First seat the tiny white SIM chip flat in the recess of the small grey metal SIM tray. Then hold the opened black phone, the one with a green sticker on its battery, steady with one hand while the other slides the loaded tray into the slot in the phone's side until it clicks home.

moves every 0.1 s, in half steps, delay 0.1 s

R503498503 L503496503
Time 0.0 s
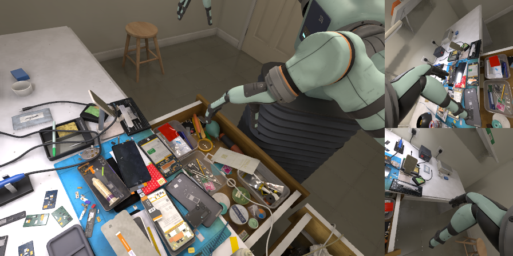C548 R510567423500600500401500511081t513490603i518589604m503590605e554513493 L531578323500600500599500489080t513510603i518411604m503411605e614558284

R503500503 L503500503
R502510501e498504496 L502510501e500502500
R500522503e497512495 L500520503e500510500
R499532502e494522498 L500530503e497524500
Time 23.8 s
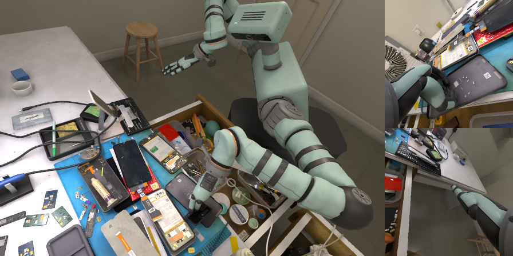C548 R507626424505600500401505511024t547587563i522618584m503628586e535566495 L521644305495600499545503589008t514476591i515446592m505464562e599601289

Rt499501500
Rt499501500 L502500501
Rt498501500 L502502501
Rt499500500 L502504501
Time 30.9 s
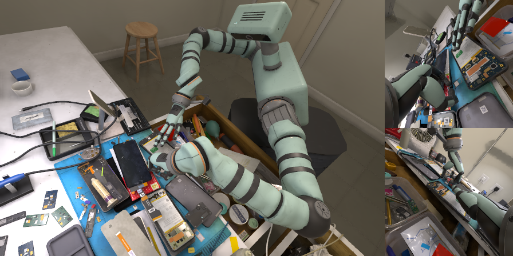C548 R502643361507596472444480419025t546587562i522621581m503628586e521601466 L492640321491599489586502449003t515472590i515450592m505463556e582612287

R503508500 L503498503
R501510498499500502500 L504500501496498499500
R503510497 L504498501494498501500
R504510498 L503498503494498501500
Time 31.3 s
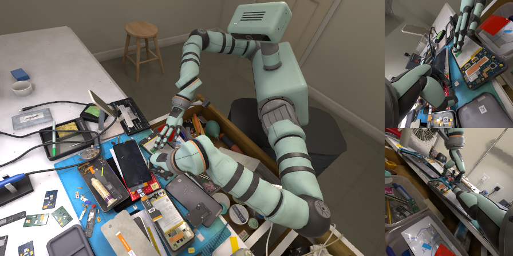C548 R502646360506596471445479419025t546587562i522621581m503628586e521603465 L493640321492599487587501451003t515472590i515450593m505463555e582612287

R503508500 L503498503496498499500
R502508501 L503498503496496499500
R502506501
R503506503 L503498503496498502500t500497499i501504497
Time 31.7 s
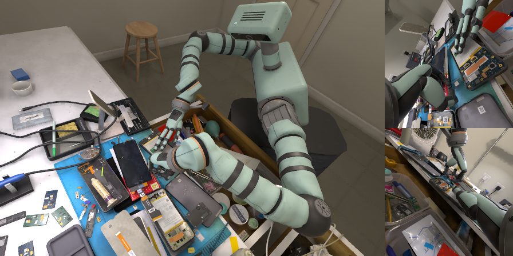C548 R502648360506596471445479419026t546587562i522621581m504629584e521604465 L493641321493598483588499453003t515472590i515450593m505463555e582611287

R503508503 L503498503494498501500
R502506501m500499502
Rm500499502
Rm499498503
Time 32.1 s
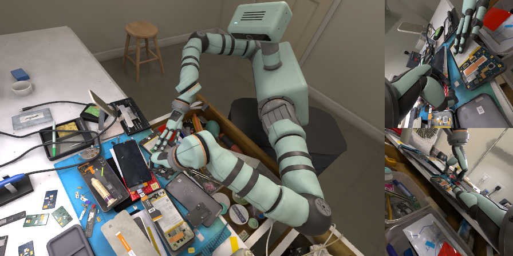C548 R502649360506595470445478420027t546587562i522621581m505632582e521605465 L493641321493598481589498454004t515473590i515451592m505463555e581611287

Rm498496505
Rm498495506
hold
Rm498494507
Rm498494508 L503498500502502504500
Rm498493508 L504496501504504508500
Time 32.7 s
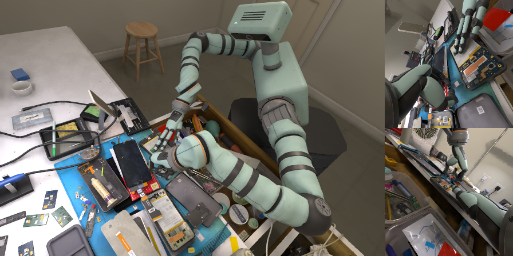C548 R502649360505595470445478420027t546587562i522621581m505631583e521605465 L493641321491598482588499453004t515473590i515451592m505463555e582611287

L504496501505504507500
Rm497494507 L502498501505502504500
Rm497494507 L502498501
Rm497492508
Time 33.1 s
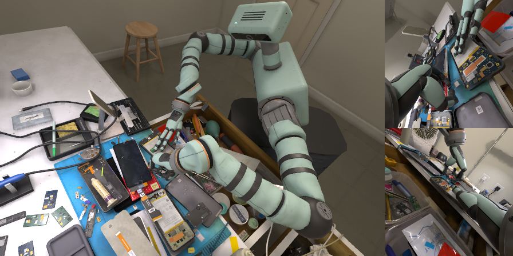C548 R502649360505595470445478420026t546587562i522621581m504631583e521605465 L493641321488598485587503451004t515473590i515451592m505463555e584614287

L503496503
Rm497491509
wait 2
Rm498491509
Rm498491510 L503496503501500498500
